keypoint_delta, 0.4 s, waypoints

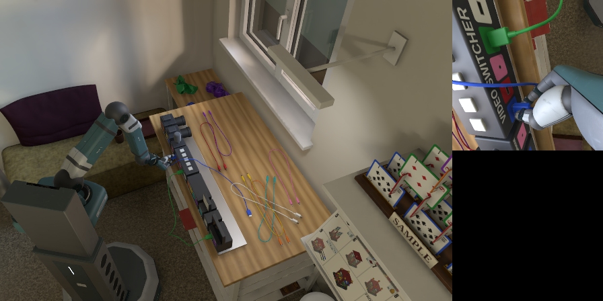R -240 1516 1275, 56 20 81, -3 98 -22, 0, tips 15 37 124, 16 56 126, 7 45 63. Base. Camera 2351, 3 75 66, 100 -4 0

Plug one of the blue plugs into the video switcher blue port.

R499501499501485504501512498t499487499i498514498m500500503 B500500500
